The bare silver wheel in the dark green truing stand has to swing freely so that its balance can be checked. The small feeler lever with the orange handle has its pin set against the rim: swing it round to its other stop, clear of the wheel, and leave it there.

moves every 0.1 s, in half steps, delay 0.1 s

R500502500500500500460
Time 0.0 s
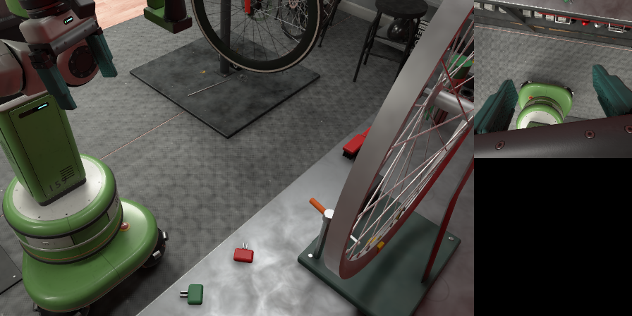C545 R445604388526596487459499409094e370588353

R520506496498502496460
R549514490495504488460e514488495
R577522484490506481500e508472503
R595528480488506475460e518468500
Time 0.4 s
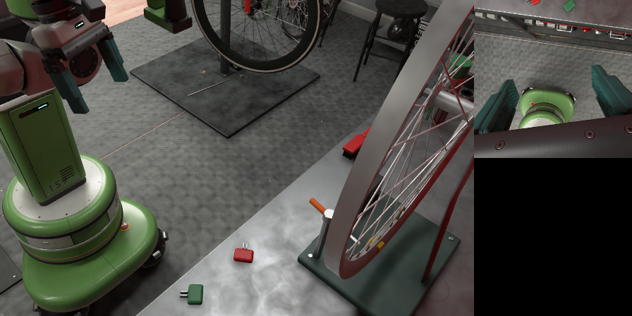C545 R454606386532593483456498410082e372585353

R602530477488506473460e539476489
R606532475488508473460e564494469
R604532475488508473460e572498468
R604532477488508473460e572494472
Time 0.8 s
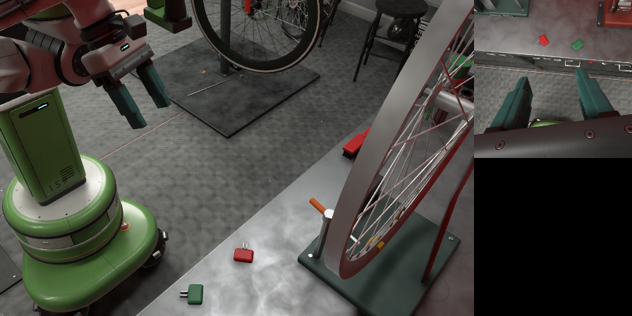C545 R473612381545585474452498412051e380582350

R602534477488506475460e572494476
R600536476490506479462e576496478
R598538476493504485500
R596540476
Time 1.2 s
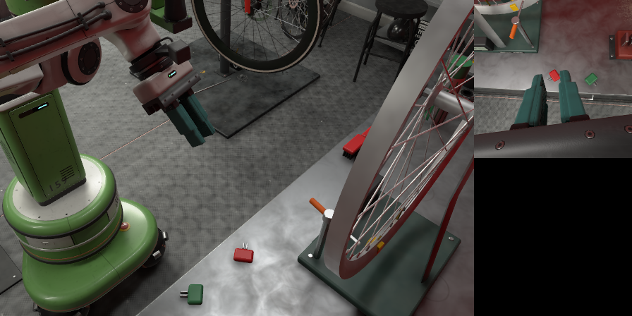C545 R494619376556575465448500415015e396581344

R594544476
R594546474
R586544477
R571540480
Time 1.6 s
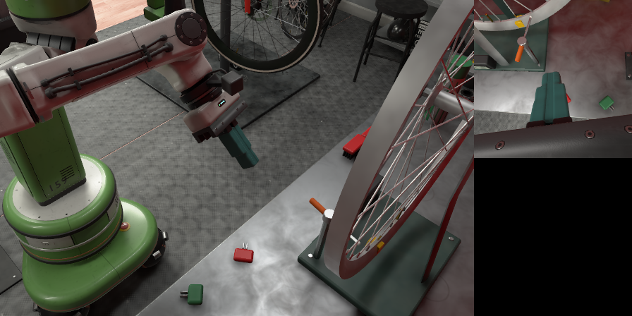C545 R514628370557574464448500415000e414584340

R545526488
R520512494
hold
R500502500
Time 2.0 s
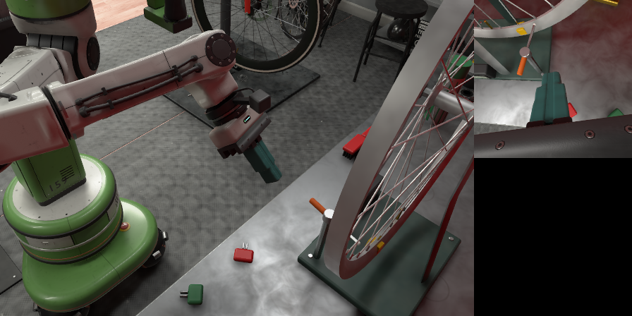C545 R522632368558573464448500415000e423587339

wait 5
R510528503
R525556506
R537576509
R541582511
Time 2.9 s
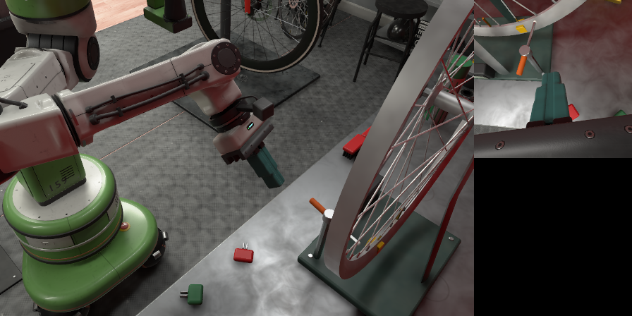C545 R525638368558573464448500415000e426591338

R545586510
R547582510
R543568510
R537550511500502498500
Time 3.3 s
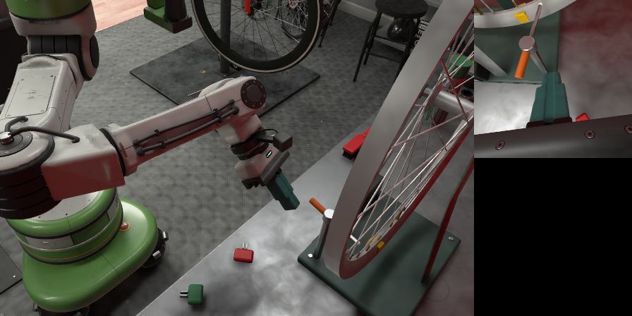C545 R536657371558574464448500415000e440604338

R534528517
R534512525500500500500
R534504527e548498516
R536504523e544492516
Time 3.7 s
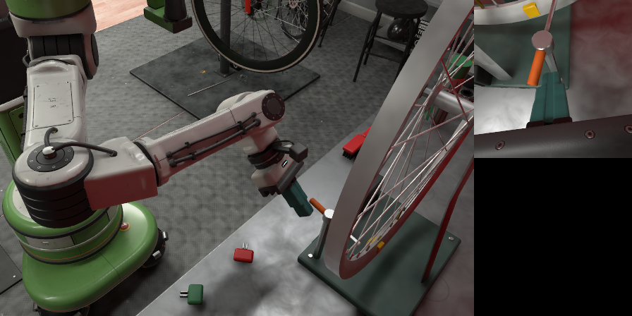C545 R542662374558573464447500415000e447607340

R539502515e542498517
R541502509
R541500505
R536500503
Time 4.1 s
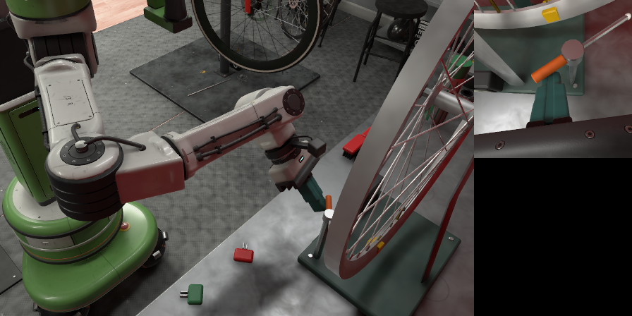C545 R552662377557573464447500415000e458607344

R528500500
R518500497
R510500497
hold
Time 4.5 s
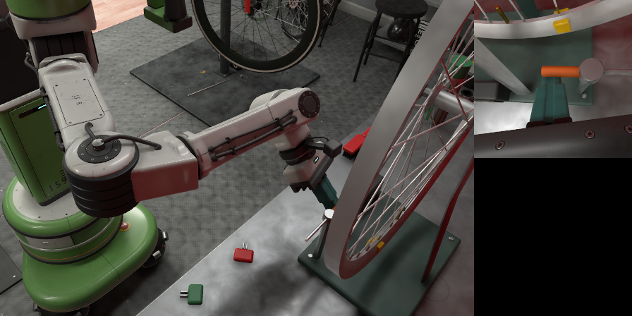C545 R557662377557574464447500415000e460608345

hold
hold
R485496511
R464490525500500498540
R443478541500500500540
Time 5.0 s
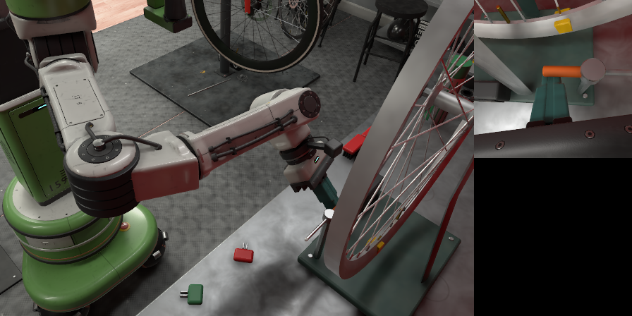C545 R556662378558573464447500415000e460607345

R434464548498500500540
R432446550498500500540
R436436546500500500540e492444505
R447436539500500500540e492444505
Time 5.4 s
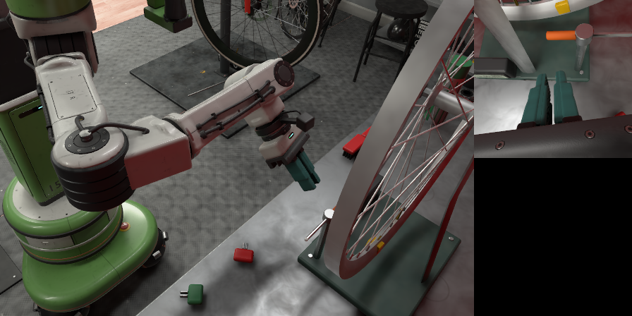C545 R542652389558573464447500415019e457599344

R458442532500500502540
R475464518500500502540
R491488507500500500540
R500502500500500500540
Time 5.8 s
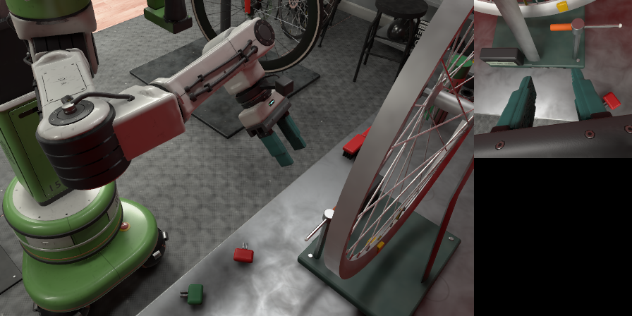C545 R534642394558573464448500415050e456593345

R500502500500500500534
hold
hold
hold
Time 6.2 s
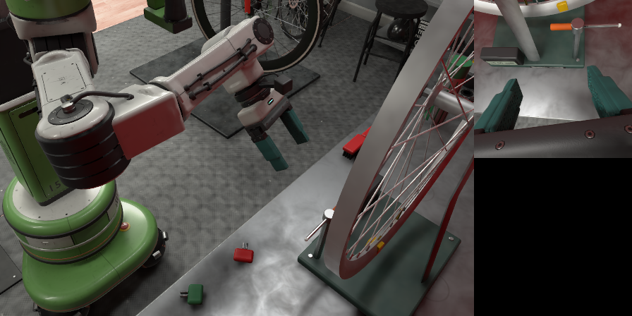C545 R534642394558573464448500415091e456593345

hold
hold
hold
hold
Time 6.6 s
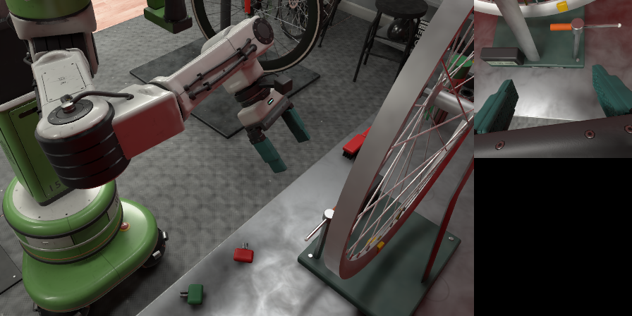C545 R534642394558573464448500415093e456593345

hold
hold
R500502500
hold
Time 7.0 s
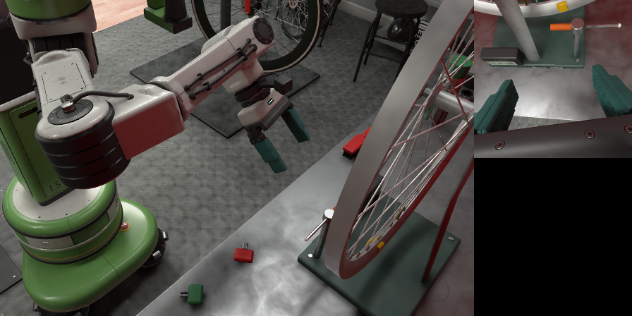C545 R534642394558573464448500415093e456593345

done
